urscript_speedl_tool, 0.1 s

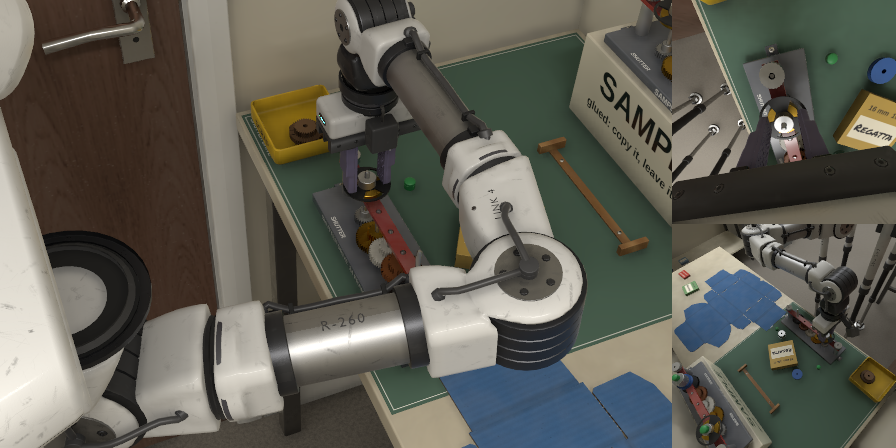R 46 818 832, 1 100 -1, 93 0 37, 33. Base. Camera 908, 1 74 68, 100 -1 0

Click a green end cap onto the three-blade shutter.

speedl(in_tool([-0.001, 0.000, -0.048, 0.00, 0.00, 0.00]), a=5)
rq_move(179)
set_base([0.000, 0.000, 0.00])
